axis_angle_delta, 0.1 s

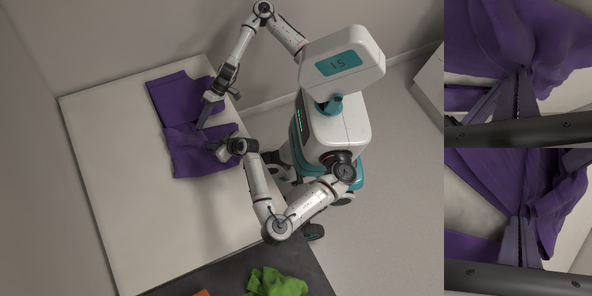R 521 -96 828, 44 51 -74, 48 56 67, 2. L 482 15 861, 47 -44 -77, 69 72 0, 3. Base. Camera 560 737 2243, -8 -45 -89, -100 6 6

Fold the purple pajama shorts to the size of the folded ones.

right position: 0.0 -0.1 0.0; rotation: -0.05 0.02 1.00 0.2; gripper: 0.0
left position: 0.0 0.0 0.0; gripper: 0.2
base: 0.0 0.0 0.0
